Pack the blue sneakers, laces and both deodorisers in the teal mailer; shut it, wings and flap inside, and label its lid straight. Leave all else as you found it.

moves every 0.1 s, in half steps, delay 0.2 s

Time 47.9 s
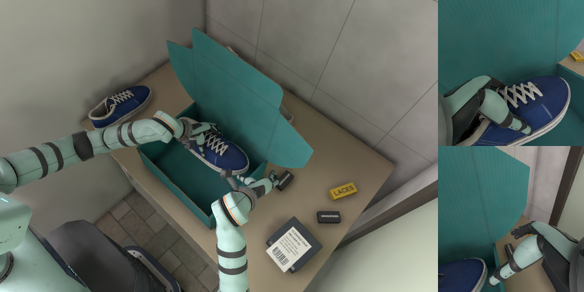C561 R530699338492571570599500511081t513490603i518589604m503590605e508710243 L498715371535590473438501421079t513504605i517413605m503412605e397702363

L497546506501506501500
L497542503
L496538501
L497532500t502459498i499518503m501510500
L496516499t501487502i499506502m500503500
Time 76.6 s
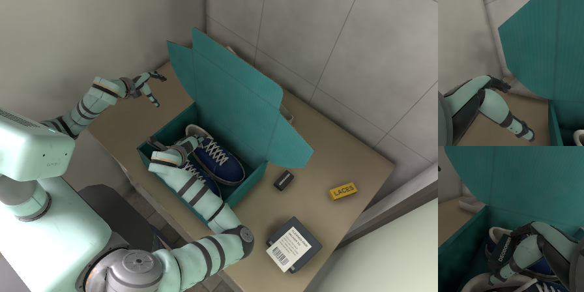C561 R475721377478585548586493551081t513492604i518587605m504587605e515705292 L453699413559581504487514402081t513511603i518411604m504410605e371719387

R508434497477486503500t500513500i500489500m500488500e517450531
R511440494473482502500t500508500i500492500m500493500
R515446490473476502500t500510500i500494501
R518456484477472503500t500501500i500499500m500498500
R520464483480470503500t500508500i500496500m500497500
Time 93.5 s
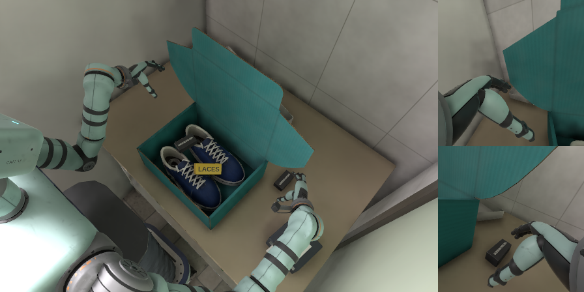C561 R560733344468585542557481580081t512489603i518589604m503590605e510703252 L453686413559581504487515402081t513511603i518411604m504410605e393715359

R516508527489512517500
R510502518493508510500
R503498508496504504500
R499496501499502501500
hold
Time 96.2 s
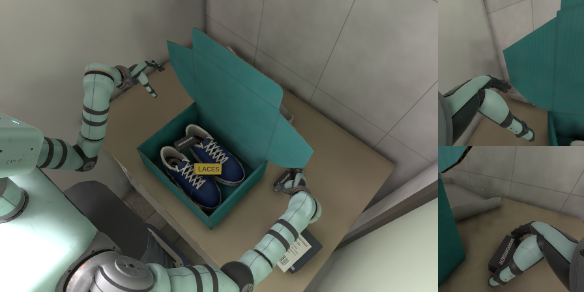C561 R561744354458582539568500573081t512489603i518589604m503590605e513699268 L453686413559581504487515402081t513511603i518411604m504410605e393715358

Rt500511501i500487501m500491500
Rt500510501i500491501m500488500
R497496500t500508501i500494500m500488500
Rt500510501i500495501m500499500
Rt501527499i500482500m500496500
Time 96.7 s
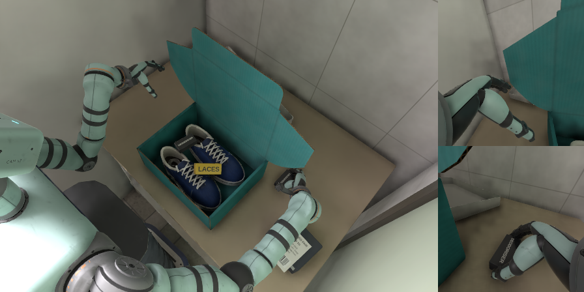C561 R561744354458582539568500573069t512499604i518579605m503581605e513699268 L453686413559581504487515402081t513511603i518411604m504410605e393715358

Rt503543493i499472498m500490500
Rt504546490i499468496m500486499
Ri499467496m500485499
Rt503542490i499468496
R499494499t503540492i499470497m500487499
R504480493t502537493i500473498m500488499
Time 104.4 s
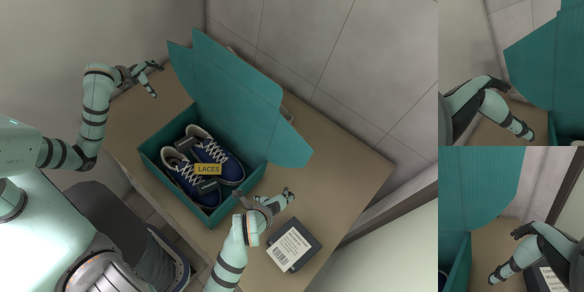C561 R542711328499581559597486520081t513492604i518586605m503587606e488716241 L453686413559581504487515402081t513511603i518411604m504410605e393715359

B464490474
B456488468
B455487467
B461489471
L504504510499500501500 B473492480
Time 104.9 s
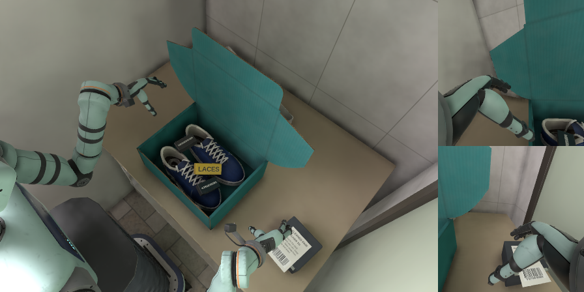C561 R537710300505580559598486511081t513492604i518586605m503587606e477716221 L456686392559580499479515403081t513511603i518411604m504410605e392715345

B488496491
L506506517
hold
hold
hold
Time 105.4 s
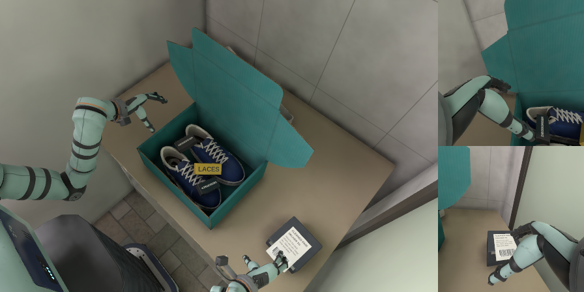C561 R534711285507581559599486507081t513492604i518586605m503587606e468716206 L457686381559581496474514404081t513511603i518411604m504410605e391715335

hold
hold
hold
hold
hold
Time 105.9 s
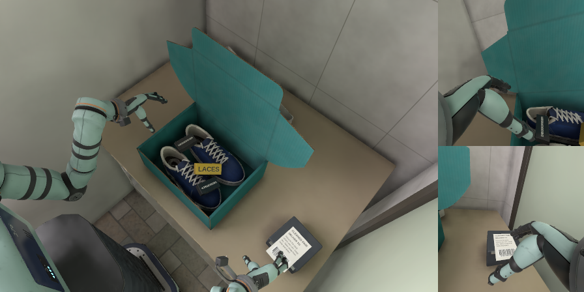C561 R533711284508581559599486507081t513492604i518586605m503587606e468716205 L457686380559581496474515405081t513511603i518411604m504410605e391715335

R504492515t500505501i500496501m500498500 L493494518t500498501i500501501m500502501e489496526
R515488534501500501500t500510501i500490501m500492500 L491490541500500497500t500492501i500507501m500508500e477490555
R526482556503500503500t500513500i500487500m500489499 L485486567497498494500t500489501i500511501m500512500e459482583
R533472572504498504500t500511500i500490500m500489500 L480484587496498496500t500488501i500512501m500511500e446472598
R539460574504492507500t500509500i500491500m500488500 L474480595494496494500i500507499m500512500e456468583
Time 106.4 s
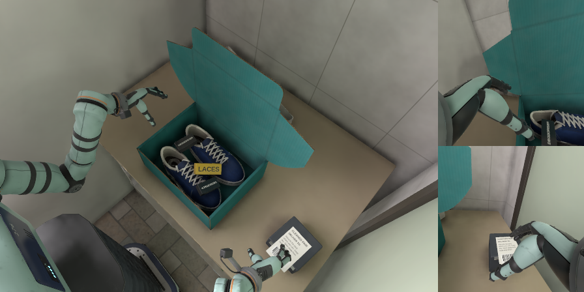C561 R536709290507580559599487507071t513498605i518580606m503582606e471716210 L457685387560580496474514404080t513508604i518415606m504415605e388714341

R543450573504488507500t500502500i500500499m500495501 L469478595493496490500t500493499i500508499m500512500
R545444569506486508500t500512499i500492499m500496499 L472472592491498489500t500496498i500510499m500511500
R543442564509484508500t500501500i500500499m500498500 L477468592491498486500t500493499i500506500m500505500
R545440566513484507500t500503500i500495501m500495500 L491464592490498482500t500496500i500505500m500503500
R543442567516486507500t500510499i500493500m500495500 L507462590486500478500t500495500i500503500
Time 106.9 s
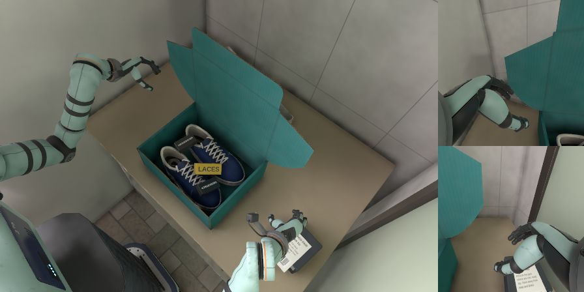C561 R548698311494578563599494516046t513511605i518569605m504570605e488708228 L450679414566575491477509403050t513495604i517431605m504432605e379705361

R542444569520490508500t502526494i500482497m500491498 L525462580486502475500t500499500i500501500m499500500
R539444569521492510500t500502500i500498500m500498500 L536464563488502475500t500490499i500506499m500504499
R533444563524492510500t499493500i500505500m500501500 L533470543491502480500t500498500i500501500m500501500
R530448555524492510500t499486502 L524480524496502487500t500494500i500504500m500503500
R523460539518494507500 L513488507t500501500i500498500m500499500
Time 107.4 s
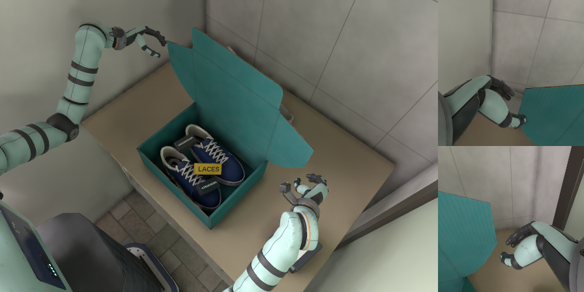C561 R560683331480566573596499527024t514524603i518558605m504563605e500693244 L456670435579558481476500403039t513487604i517436605m503435605e384693372

R513470524514498503500 L504494499500498497500i500498500m500499500
R504482510 L499496496
hold
hold
hold
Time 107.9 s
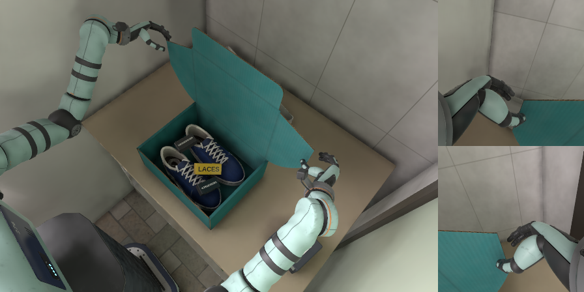C561 R564675340474555580595500531040t513513604i518566605m503566605e503684253 L459668437582554480476500403039t513486604i517434605m504435605e386690374

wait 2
L500496497
R499498496
hold
R497496497
hold
R496496499 L500498494
R486496503 L508496486
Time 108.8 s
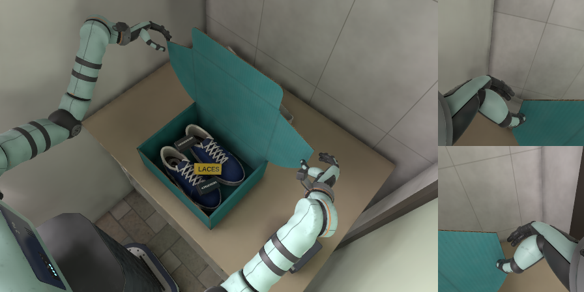C561 R564675339475555580595500531040t513513604i518566605m503566605e503685252 L459668437582554480476500403040t513487604i517434605m504435605e386690374

R476496510501498501500 L519496477
R466496523 L531496466
R461496532500500500500 L535496461t500499500i500502500m500502500
R471496522 L525498474t500494500i500504500
R483496509 L510496487t500498500i500502500
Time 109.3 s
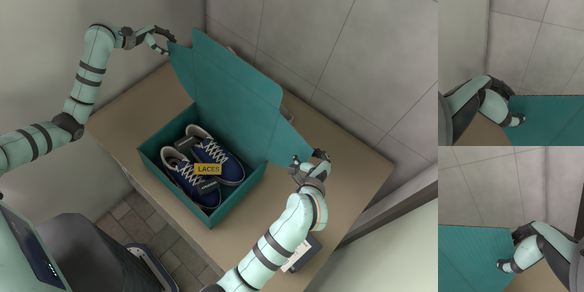C561 R558675343474554580595500531040t513513604i518566605m503566605e502686254 L465668432582554480476500403040t513487604i517434605m504435605e388691372

R493498502 L500496494500500500500t500496500i500502500m500501500
R496498499 Lt501487498i500508499m500505499
R496496496 L497496500t500497500i500504500m500504500
L497496500t499497500i500504500m500504500
L494498500t499501501i500502501m500504501
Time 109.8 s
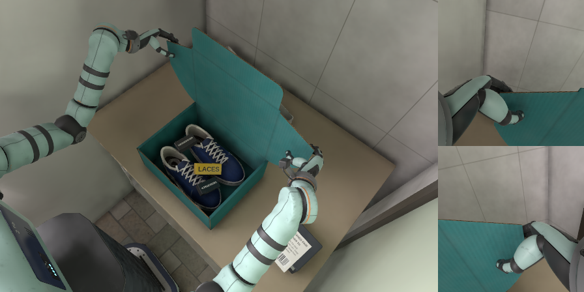C561 R555675346474554580595500531040t513513604i518566605m503566605e500687255 L467668429582554480476500403026t513478604i517441605m504439605e390692370

R496498496 L494498500t499498501i500503501m500504501
L497496500i500504500m500504500
L497496500t500496500i500506500m500505500
R497496494 L497496500t500495500m500506500
L497496500t501493498i500505499m500502499
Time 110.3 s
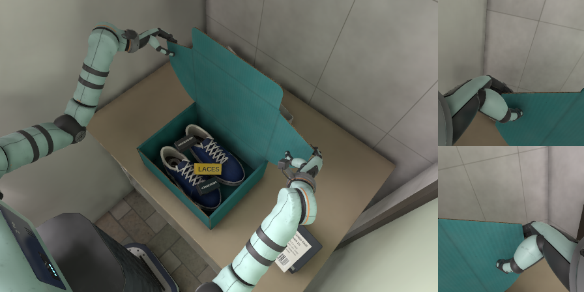C561 R555675345474554580595500531040t513513604i518566605m503566605e500688255 L466668430582554480476500403019t513476605i517445605m504444605e390692370

L496496499t500499500i500502500m500502500
R496498496 L494496500t500496500i500505500m500505500
R494498494 Lt500498500m500504500
R493496493 L494496494t500497500i500505500m500505500
R483494483 L483496480t500496500i500506500m500505500
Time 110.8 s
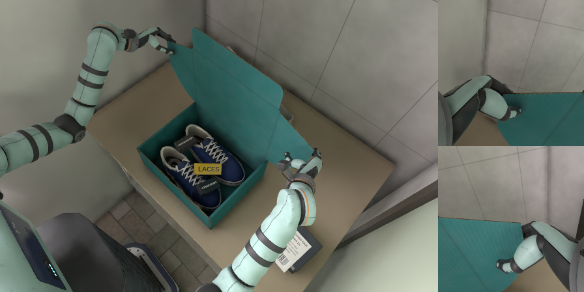C561 R554675345474555580595500531040t513513604i518566605m503566605e500688254 L466668431582554480476500403008t513471604i517451606m504450606e389692371

R471496469 L470498468m500501500
R464500459 L460500458t501490496i500507496m500504497e484532479
R458504457500502500500t500498500i500501500m500501500 L457504452500496500500t503477489i499514492m500507495
R450508460500508500500 L458508448500488500500t505468481i498518488m501512493
R444510465500514500500t500497500i500503500m500503500 L461510445500480500500t505471483i499517490
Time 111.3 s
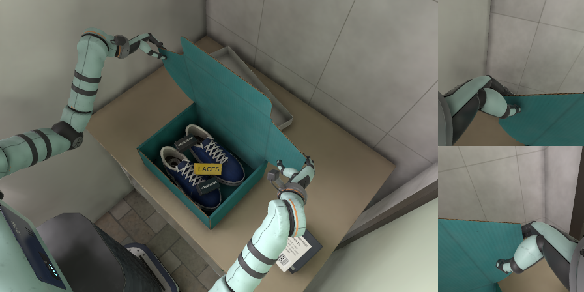C561 R548676338475554580595500530040t513513604i518566605m504566605e498694249 L459669423582554481477500403001t512468604i518458605m504452605e386697368

R440510475500518500500e455542495 L471510444499472501500t506472484i499518490m500514493
R439508485500520500500t500497500i500503500m500501500 L482508441499468501500t507474485
R442508494501522501500t500497500i500502500m500501500 L494506441500466500500e505526458
R445508502499522501500t500497500i500503501m500501500 L502506443500464500500t510473485i499516491e495518476
R449508509499520501500t500497500i500504501m500502500e469516515 L511504446497464500500e503508486
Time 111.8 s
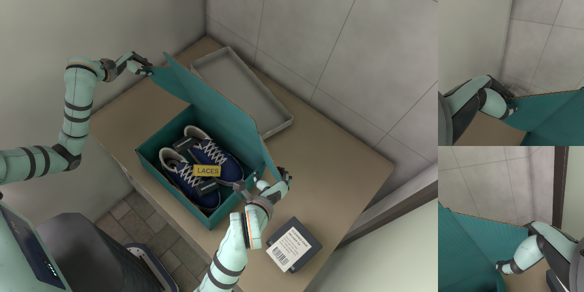C561 R532679331490554584599500512049t513509604i518570605m504572605e484708246 L451672408584554505506501400000t509465603i517458604m500452605e383709353

R454508513500518500500t500497500e482510504 L516502449497464500500e515500490
R454510516500516500500t500496500i500504500m500502500e486506506 L523500450499464501500i499518490e528498485
R455510520499516501500t500496500i500503500m500502500e489504511 L529500453500466500500e544494478
R456506525499516501500e492498517 L535500453500466500500e556494465
R458504526500516500500m499500500e492496523 L536500454499466501500e564490457
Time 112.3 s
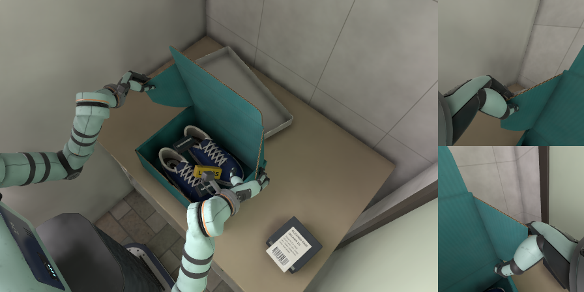C561 R520681334504554584600500495059t513505604i518577606m504576605e478711247 L453673397578554531537500407000t511466603i517457604m501455604e386711350

R464502523500512500500i500498500m499499500e492496523 L533500463499472501500i499520489m503508495
R475500517500508500500i499496500m499498500e496496518 L525498474501482501500
R485498510i499495500m500498500e499496510 L514498486501492501500
Ri499494500e500498506
R497496500500500500500i500494500
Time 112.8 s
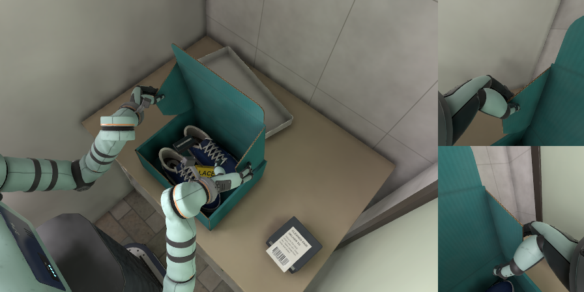C561 R512683339514554583599500483063t513503604i518580605m503577605e476710253 L460673389568554550559500419000t514466603i517456605m503457603e399709340

Ri500493500 Lt504471483m501506497
L503498497
Ri500494500
Ri500494501
R497498497 L500500497
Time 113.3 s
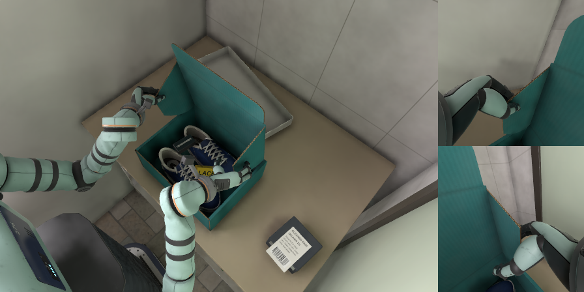C561 R512683340515554583599500483061t513503604i517577605m503576605e476710253 L460673389568554550559500419000t514466603i517456605m505457603e400708340

R491504494e503500491 L496506490
R484512490e505502483 L488514483
R479520485e507506473 L481522476
R479526482e502510469 L478530471
R480528480e494512469 L478534471
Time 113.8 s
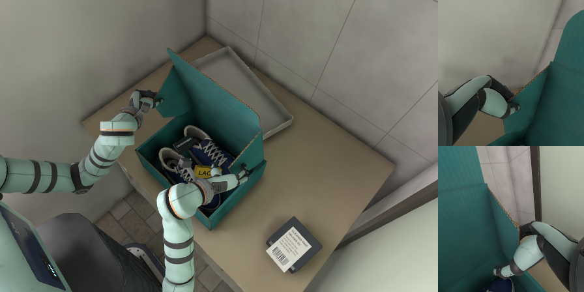C561 R510685338515554583599500483060t513503604i518575605m503576605e476711251 L458675386568554550559500419000t514467603i517456605m505457604e398710339

R480528480e491514469 L480536472499500501500
R484524485 L486530478
R490518490i500497500 L488522483
R494510494 L494514489
R497502497i501498500 L500504494
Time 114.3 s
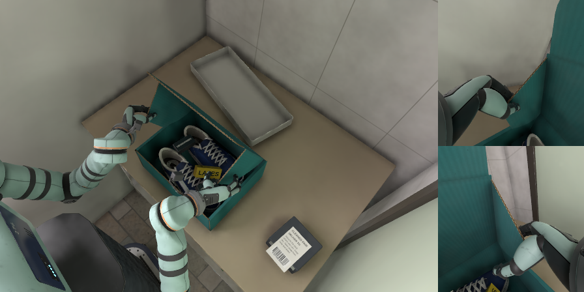C561 R505693334515554583599500483059t513503604i517574605m503576605e474714242 L453685380567554550560500420000t514467603i517456605m505457604e388717333

hold
Ri500499500
R499496499i500499500
R500488483 Lm499505497
R501478465i500499500
R499466455494492494500i500499500e512498479
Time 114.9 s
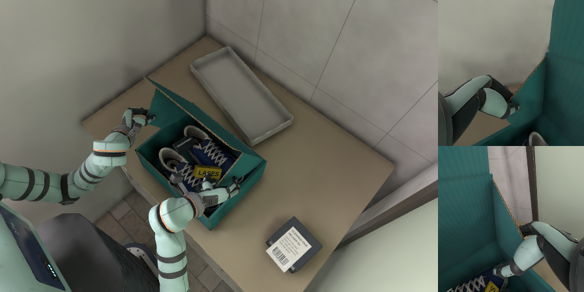C561 R505693333514554583599500483060t513503604i518575605m503576605e474715241 L452685379567554550560500420000t514467603i517456605m505457604e387717332

R499456452487484490500e527490478
R499452460483478486500i500501500e532484484
R497454472483476483500e537480491
R493454479484474482500e540478497
R490452485486472483500i500501500e540474499
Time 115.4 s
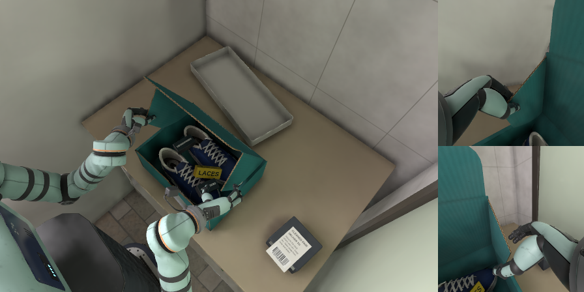C561 R505683322509561578599490497059t513503604i518574605m503576605e478713236 L452685379567554550560500420000t514466603i517456605m504457603e387717332

R487450490486470483500
R483450495487470485500
R480450500490470485500
R477448506493470485500 Lm500504498
R475446512494468486500
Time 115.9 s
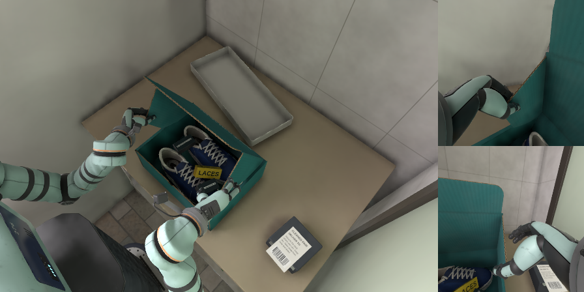C561 R501671319499571571593476526060t513503604i518575605m503576605e489706237 L452685379567554550560500420000t514466603i517456605m504457603e387717332

R473444516494468486500
R469440520497468486500
R466440526500468486500
R468440530501468484500
R467438534504466484500
